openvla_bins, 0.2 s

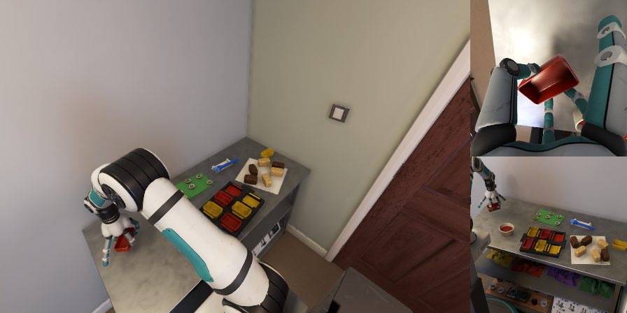R -471 350 807, -1 78 62, 100 -5 8, 58, tips 0 -37 147, 102 -33 137, 21 30 146, -22 30 146, -104 -34 136. Base. Camera 866, 0 -78 -62

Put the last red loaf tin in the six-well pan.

144 117 129 128 113 115 71 128 128 128 126 129 130 128 128 128 128 128 128 130 129 130 128 128 128
